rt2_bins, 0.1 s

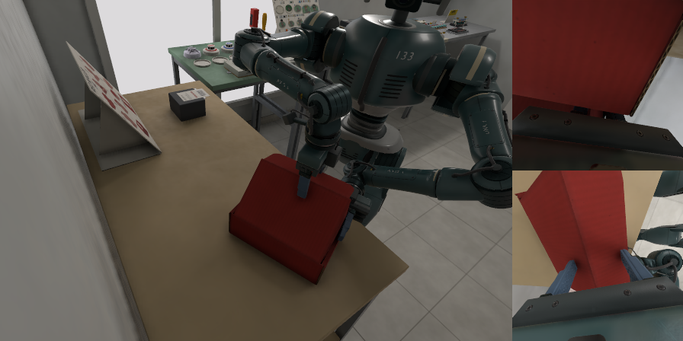R 467 11 179, -11 -1 -99, -99 -4 11, 81. L 502 109 99, 99 13 -11, -13 99 -8, 25. Base. Camera 958 152 620, -65 -39 -66, -57 82 8

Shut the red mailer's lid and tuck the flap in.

0 128 128 128 128 128 128 68 121 128 131 134 130 125 105 128 128 128
